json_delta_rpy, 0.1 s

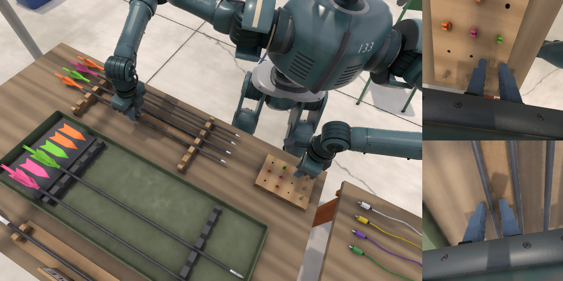R 226 -546 837, 0 0 -100, -95 31 0, 22. L 328 24 859, 0 0 -100, -95 30 0, 20. Base. Camera 664 -260 1517, -50 -1 -87, -17 98 9

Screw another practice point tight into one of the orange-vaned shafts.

{"right": {"position": {"x": -0.1, "y": 0.1, "z": -3.0}}, "left": {"position": {"x": 0.2, "y": 0.1, "z": -4.9}}}
